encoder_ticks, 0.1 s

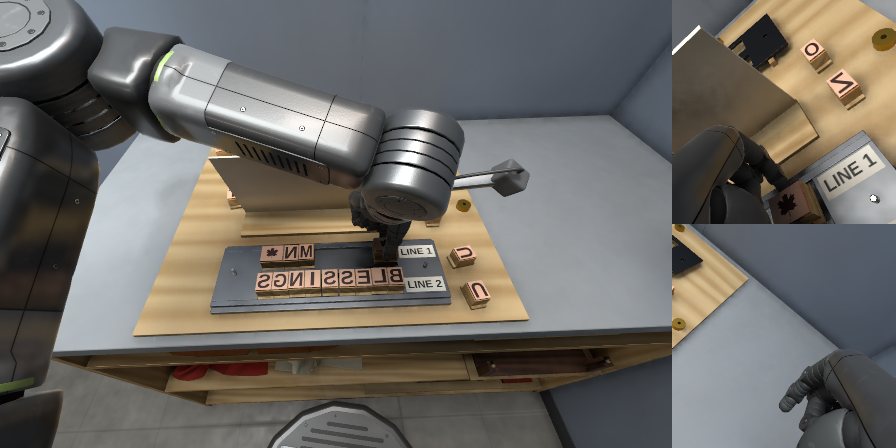R joints 143 84 -89 110 99 -95 19, 388 -402 1106, 0 0 -100, 99 17 0, 25, tips 15 19 124, 15 75 125, 7 43 74, -10 40 66, -22 39 59. L joints 119 12 -97 114 82 -89 111, 402 -33 916, -17 -3 -99, -97 -16 17, 14, tips 14 -27 124, 16 -67 125, 7 -45 63, -10 -43 56, -22 -41 51. Torso joints 193. Base. Head 7 42. Camera 148 7 1271, 63 9 -77, 12 -99 -2
3672,3008,1039,3304,3174,964,2264,25,15,19,124,15,75,125,7,43,74,-10,40,66,-22,39,59,3401,2180,940,3342,2976,1038,3316,14,14,-27,124,16,-67,125,7,-45,63,-10,-43,56,-22,-41,51,193,0,0,2048,2126,2529

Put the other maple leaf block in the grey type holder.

3672,3008,1039,3304,3174,964,2264,25,15,18,124,15,74,125,7,43,74,-10,40,66,-21,39,59,3393,2176,933,3343,2965,1041,3322,0,15,-37,121,17,-58,122,7,-46,63,-10,-43,55,-22,-41,50,193,0,0,2048,2126,2529
